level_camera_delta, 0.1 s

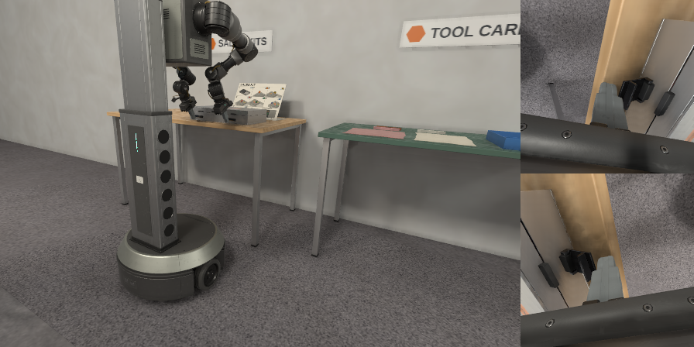R -198 179 1719, 24 87 44, -40 50 -77, 0. L -428 179 1841, 23 87 45, 40 -50 77, 0. Base. Camera 1007, 1 28 96, 100 -4 0

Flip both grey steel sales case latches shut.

R504504508500500500501 L503504510500500500500 B500500500
